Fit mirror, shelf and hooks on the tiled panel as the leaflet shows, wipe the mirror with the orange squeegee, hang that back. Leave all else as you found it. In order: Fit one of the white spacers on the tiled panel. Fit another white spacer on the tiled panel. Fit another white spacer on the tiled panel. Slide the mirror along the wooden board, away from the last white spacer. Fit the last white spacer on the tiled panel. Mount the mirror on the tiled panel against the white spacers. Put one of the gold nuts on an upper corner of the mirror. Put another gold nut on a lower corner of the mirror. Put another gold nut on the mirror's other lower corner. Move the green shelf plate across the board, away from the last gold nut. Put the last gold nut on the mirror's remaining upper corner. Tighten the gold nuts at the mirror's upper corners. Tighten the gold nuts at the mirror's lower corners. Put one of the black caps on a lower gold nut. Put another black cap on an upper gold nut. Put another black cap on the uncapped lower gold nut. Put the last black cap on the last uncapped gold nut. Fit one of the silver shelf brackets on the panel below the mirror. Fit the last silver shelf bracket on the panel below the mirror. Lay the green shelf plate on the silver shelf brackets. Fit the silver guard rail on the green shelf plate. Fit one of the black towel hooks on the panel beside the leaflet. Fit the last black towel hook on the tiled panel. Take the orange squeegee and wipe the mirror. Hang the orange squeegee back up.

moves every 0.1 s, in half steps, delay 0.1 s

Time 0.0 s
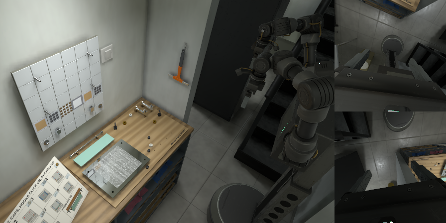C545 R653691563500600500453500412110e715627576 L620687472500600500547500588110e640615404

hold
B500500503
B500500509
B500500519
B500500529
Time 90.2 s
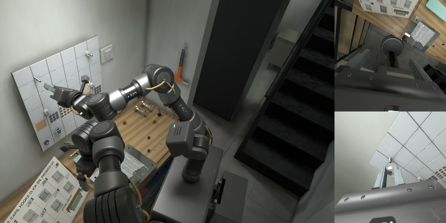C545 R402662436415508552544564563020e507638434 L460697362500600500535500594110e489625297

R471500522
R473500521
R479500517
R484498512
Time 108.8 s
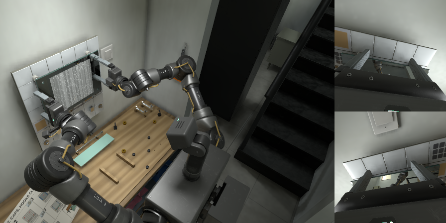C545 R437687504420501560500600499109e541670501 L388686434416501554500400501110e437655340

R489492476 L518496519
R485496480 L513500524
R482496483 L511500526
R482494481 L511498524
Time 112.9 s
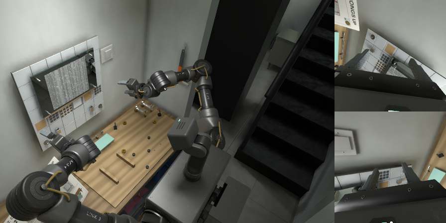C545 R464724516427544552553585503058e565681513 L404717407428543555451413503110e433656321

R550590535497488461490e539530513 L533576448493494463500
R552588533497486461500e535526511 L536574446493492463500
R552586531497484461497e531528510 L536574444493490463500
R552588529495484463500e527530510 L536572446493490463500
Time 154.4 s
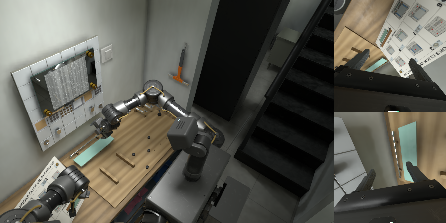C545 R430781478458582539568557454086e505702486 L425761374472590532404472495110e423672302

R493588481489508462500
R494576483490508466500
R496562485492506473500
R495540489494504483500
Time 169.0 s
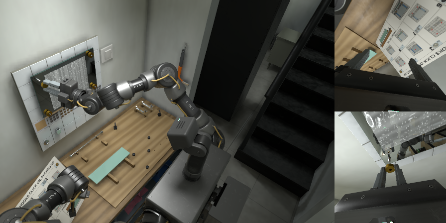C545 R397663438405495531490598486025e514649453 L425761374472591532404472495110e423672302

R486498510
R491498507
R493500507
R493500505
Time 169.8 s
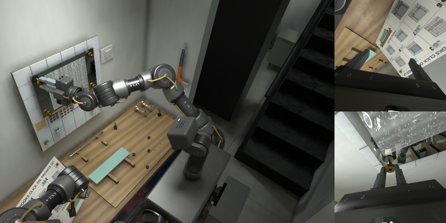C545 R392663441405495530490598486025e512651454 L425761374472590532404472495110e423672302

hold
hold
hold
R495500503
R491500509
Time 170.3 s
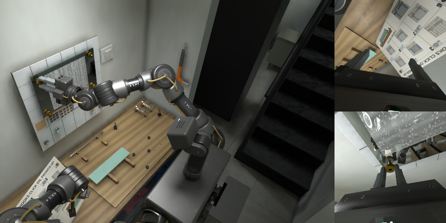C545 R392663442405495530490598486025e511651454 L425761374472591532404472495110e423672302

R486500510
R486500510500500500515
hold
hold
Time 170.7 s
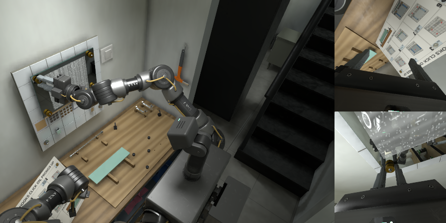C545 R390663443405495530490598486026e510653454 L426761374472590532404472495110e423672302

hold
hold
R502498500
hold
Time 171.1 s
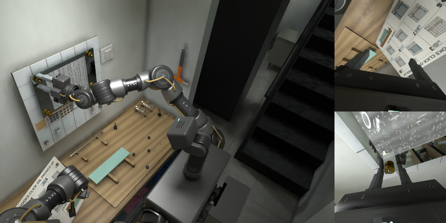C545 R389663444405495530490598486040e510653454 L425762374472591532404472495110e423672302

hold
hold
R516500488 L492478515505494505491
R536500477 L485452532513486510476
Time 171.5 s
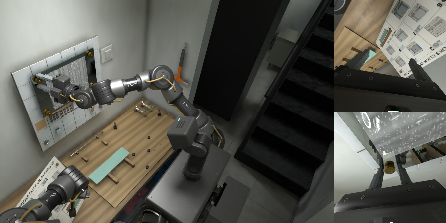C545 R389663444405495530490598486040e510653454 L425761374471590532404472495110e423672302

R558498472502500500500e526474502 L479426550520480513500
R571498480504502499503e534468503 L476412559526478516471
R572498520515508494500e541468512 L473404565528478518500
R568498564524514489500e549470527 L471404565530478518484
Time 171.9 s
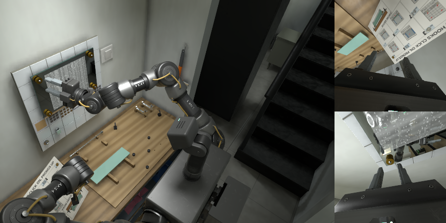C545 R401663439405495531491599488041e515648454 L420746385458582540409465477072e427664306

R564500596530518486496e554472536 L471404567530478516500
R564502608532518484495e555474538 L471404567532478515484
R562502607531518482500e557478538 L471404567532480515500
R563500603531518482500e557484538 L471404563534482515494
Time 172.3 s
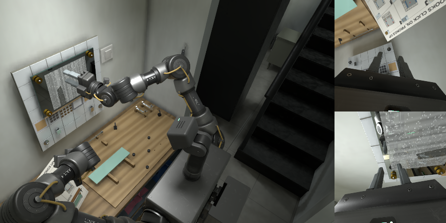C545 R414663458409496541500599510038e525643461 L414726398443566549419463455042e433655312

R563498601531518480500e557486538 L471402561534484515500
R563500603529518480500e557488538 L471400561534484515500
R563500603527518479500 L473402563534484515500
R559500603527516479500e551510555 L473404563537486513500
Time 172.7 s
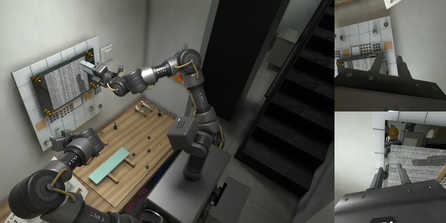C545 R427663478414498551516594530038e537640469 L408706411431548555428469438037e438649319

R530500591523512483500e533522555 L473402563539488513500
R498502576514508490500 L473402563539488513500
R477500549507504495500 L473404561539490513500
R474500527 L472404557539492513500e515492540
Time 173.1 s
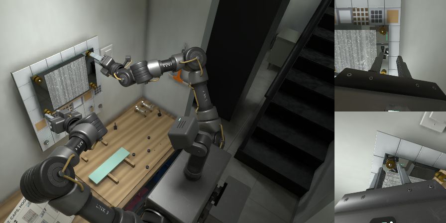C545 R432663496418500557528587540038e545643479 L403686424423526558437481425037e441647327

R483500508 L472402557539492513500e515496540
L474404557537494513500e510502542
L468428556529496510500e499512536
L459454551519498507500e492516531
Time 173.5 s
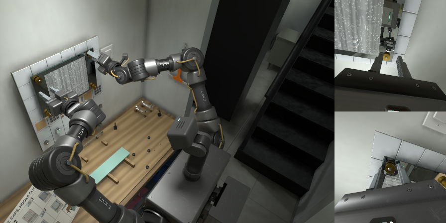C545 R429663498418500557529587541038e543645480 L398667436419505558442496419037e444646335

L459480537
L466496524
L483502510
hold
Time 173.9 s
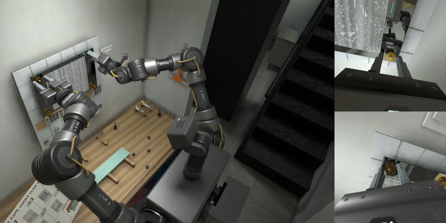C545 R429663498418500557529587541038e543644480 L390663443418500557443500418037e443649341

hold
L502500500
hold
R498500500520500485500e497504504 L498502500520500487500
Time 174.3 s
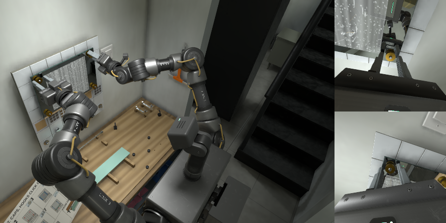C545 R429663498418500557528587541038e543644480 L390662443418500558442500418037e443649341

R498500500556500459500e498504502 L500500500556500461500
R500500500585500441500e500500498 L500500500585500441500
R500500500596500434500e500498498 L500500500596500432500
R500498498596500432500e500500500 L498500498598500433500
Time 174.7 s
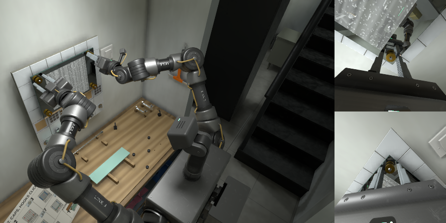C545 R429663498418500558550551570038e543645480 L390663443418500558450549429037e438654341

R500500500596500432500e500500500 L498500500598500433500
R500500500596500432500e500498498 L498500500596500432500
R500500500596500432500e500498498 L500498500596500432500
R502498500596500432500e500500500 L502500500596500434500
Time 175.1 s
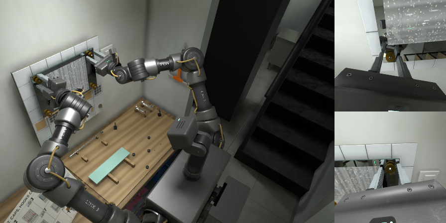C545 R429663498418500558555470578038e543644480 L390663443418500558488598483037e431664341

R502498500596500432500e500500500 L500500500594500434500
R502500500596500432500e500498498 L500500500596500432500
R500500500596500432500e500498498 L500500500596500432500
R500500500596500432500e500500500 L500500500576500448500
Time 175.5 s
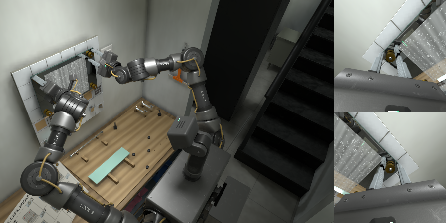C545 R429663498419501558524409535038e543644480 L390663443418501558534582547037e425676344

R500498500596500432500e499504506 L500498500540500473500
R500500500576500446500e499504504 L502498500
R502500500540500473500
hold
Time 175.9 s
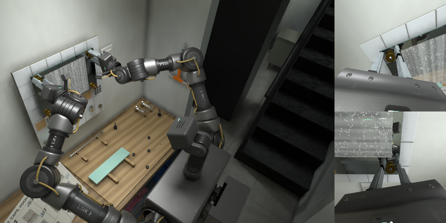C545 R429663498419500558484404478038e542644480 L390663443418500558547559566037e423683346

hold
hold
R500500500500500500478 L500500500500500500478
hold
hold
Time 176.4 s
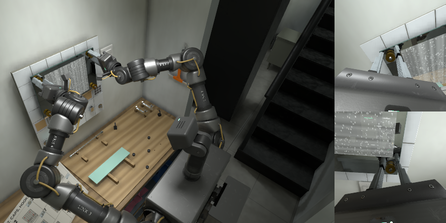C545 R429663498419500558483404476036e543645480 L390663443418500558547560565037e423683346

hold
hold
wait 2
R498500502 L498498500
L496498501
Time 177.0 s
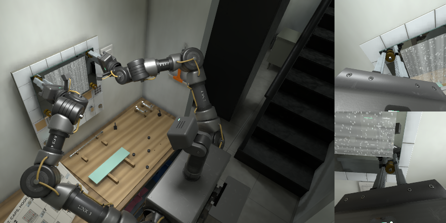C545 R429663498419499558483404476025e543645480 L390663443419500558547559565026e423683346

R495500503
hold
hold
R495500503462500525500 L496498501462500527500
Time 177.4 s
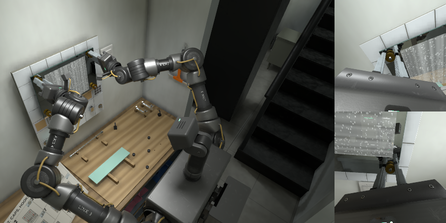C545 R429663498419500558483405476025e542645480 L390663443419501558547560565026e423683346

R495500503424500552500 L496498501424500554500
R497500504404500568500 L496498501406500568500e523432479
R495500503402500569500 L496498501404500570500
R496500501402500569500 L496498501404500570500
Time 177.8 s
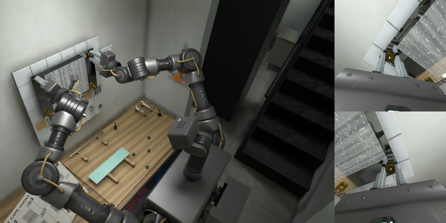C545 R429663498419501558517405525025e541650485 L390663444419501558519595525026e426675344

R496500501404500570500e490538531 L496498501406498570500e532442490
R496502501404500570500 L496498501404500570500
R496502501404500570500 L496498501404500570500
R496502501402500569500 L496496501406500570500e539446495
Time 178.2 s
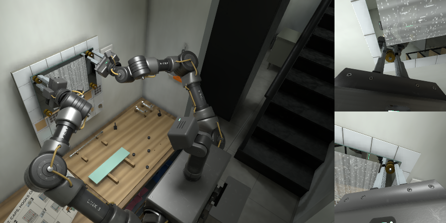C545 R429663498419500558553459574025e539658492 L390663444418501558472587459026e432663341

R496502501402498569500 L496496501406500570500
R496502501404498568500e485540520 L496496501406500568500
R496502501404500568500 L498496502406500568500
R496502501402500567500 L498496502406500570500e549454509
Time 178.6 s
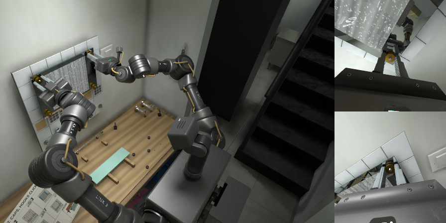C545 R429663499418500558553540575025e536666497 L390663443419501558443522420026e439652341

R496502501402500569500 L498498502404500570500
R496502501404498570500e480544511 L498500502404500570500
R496502501404498568500 L496502501404500568500e527480508
R496500501402500567500 L496502499404500568500e512492504
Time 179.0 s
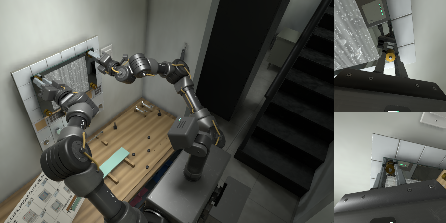C545 R429663499418499558518595526025e532675499 L390662444419499558453442434025e449644342

R496500501402500567500 L496502499404498568500e504498503
R496500501402500569500 L496500499404498568500e502500502
R496500501402500569500 L496500499404500570500e496502499
R496500501404500570500 L494498497404500570500e496502497
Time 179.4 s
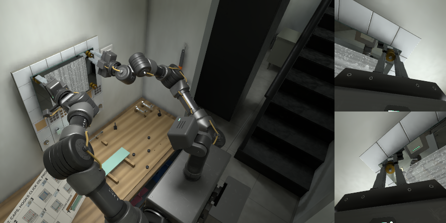C545 R429663499418500558471587460025e527684501 L390663444419500558493401490025e451643343

R496500501404500568500 L494498497404498568500e496502499
R496500501404500568500 L496498497406498568500
R496500501402500569500 L496496499404500568500
R496500501404500570500 L496496499404500570500
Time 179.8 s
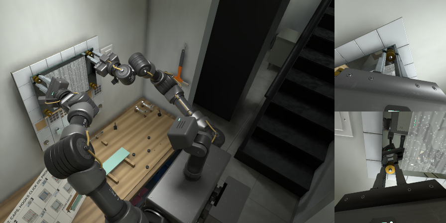C545 R429663499419500558443522421025e521695500 L390663444419501559538425554025e452642343

R496500501410500564500 L496494499412500565500
R496500501440500542500 L496494499444498543500
hold
hold
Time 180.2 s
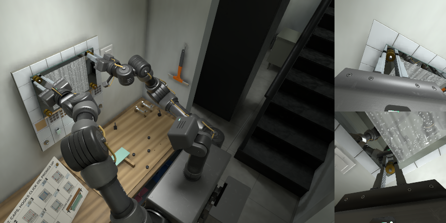C545 R429663499419500558446461425025e513708496 L390663444419501558556478580025e461637347

L498494500502500502500
hold
hold
R500500500 L500500500500500500500
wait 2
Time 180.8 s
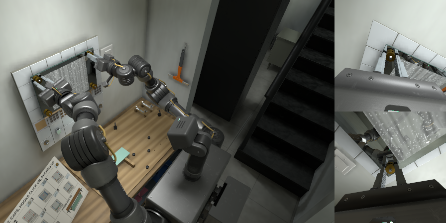C545 R429663499419500558447460425025e513709495 L390663444419502558557479580025e462637347

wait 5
R500500500500500500514 L500500498500500500515
R500500498500500500511 L500500498500500500511
hold
hold
R500498500509500495500 L502500500509500495500
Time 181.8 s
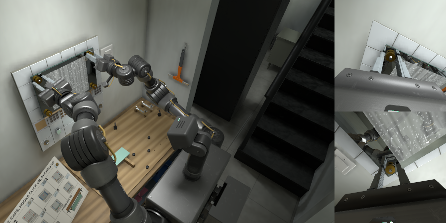C545 R429663499419500558447460425036e512709495 L389663444419502558557479580036e462637347

R498498502540500471500 L500496502544500472500
R497498504576500446500 L497496504578500448500
R498498502592500434500e543430524 L496496499594500436500
R498500500596500432500 L498498498596500432500
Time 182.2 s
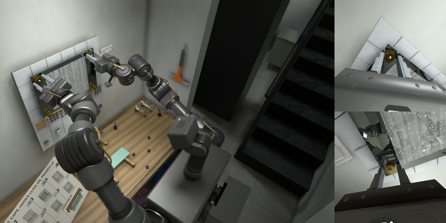C545 R428663499419500558442492419036e516704497 L390663444419500558550448569036e457639345

R500500498594500432500 L500498498596500432500
R502500498596500430500 L500500500596500432500
R502498500596500430500e534442505 L500500502596500432500
R500500500594500432500 L500500502596500432500
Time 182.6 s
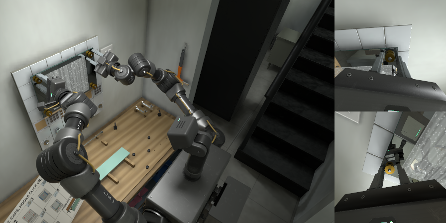C545 R428663499419499558457569441036e524691500 L389663444419500558511402515036e445646341

R500500500596500432500 L500500500598500433500e460542497
R500500500594498432500 L500498498596500432500
R500498500596500432500e527448494 L500498498596500432500
R502498500594500432500 L500500500596500434500
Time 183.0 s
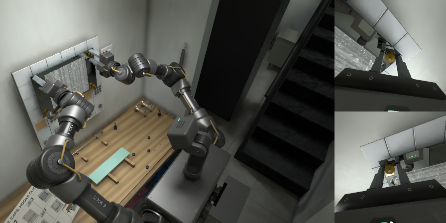C545 R428663499418499558501600502036e530680501 L389663444419500558465421451036e437655340

R500500498596500430500 L500500500596500432500
R500500500596500432500 L500500500596500432500
R500500500596500432500e520454485 L500500500596500432500
R502498500596500432500 L500500502596498432500
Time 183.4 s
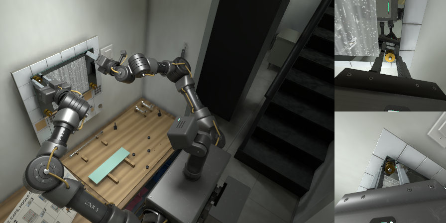C545 R428663499418500558543566561036e534671498 L389663444419500558442491419036e429666341

R500498498596500432500 L500498500596498432500
R500500498594500432500 L502500500596500434500
R500500500596500430500e516456474 L500500500596500434500e481564518
R500500500596500430500 L500500500596500432500
